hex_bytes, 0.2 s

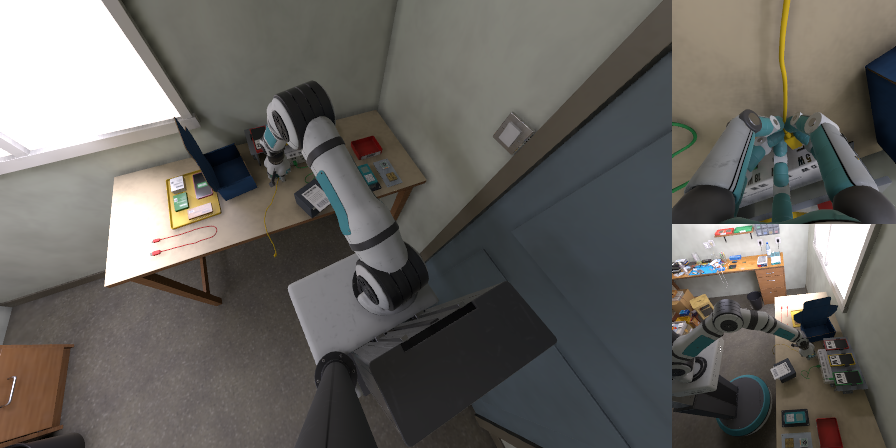R -258 812 682, -14 96 26, -47 -30 83, 17, tips 0 -12 145, 11 -3 145, 14 12 146, -14 11 146, -8 -2 143. Base. Camera 1692, 0 89 46, 100 0 0

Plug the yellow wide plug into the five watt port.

7F483282F800800800FD0800800800800800800800800800800800800800800800800800800
